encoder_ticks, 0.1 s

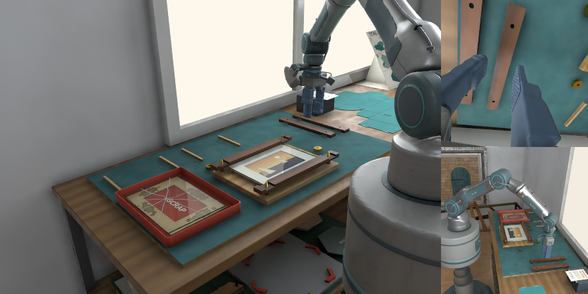R joints 18 51 79 6 53 -34, 648 -184 80, -3 9 -100, -20 97 9, 44. Torso joints 227. Base. Camera -416 672 557, 83 -39 -40, -45 -89 -6
2256,2627,2944,2111,2655,1666,44,227,0,0,2048

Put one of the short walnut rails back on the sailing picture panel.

2256,2647,2949,2111,2626,1656,44,227,0,0,2048
